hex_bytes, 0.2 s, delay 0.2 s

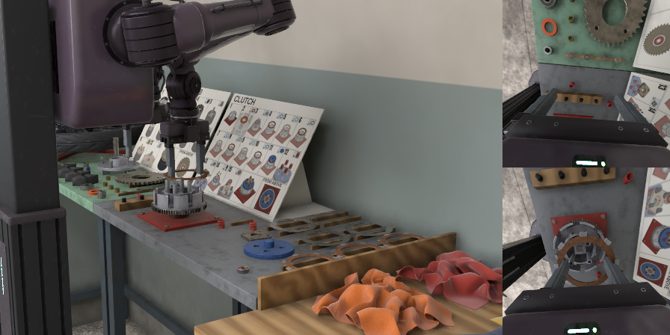R -159 385 1752, 0 100 0, 84 0 54, 66. L -275 374 1970, 0 100 0, 84 0 55, 110. Base. Camera 508, 0 21 98, 100 0 0

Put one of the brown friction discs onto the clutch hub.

8157FF8B580080080059E800800800800800800000800800800
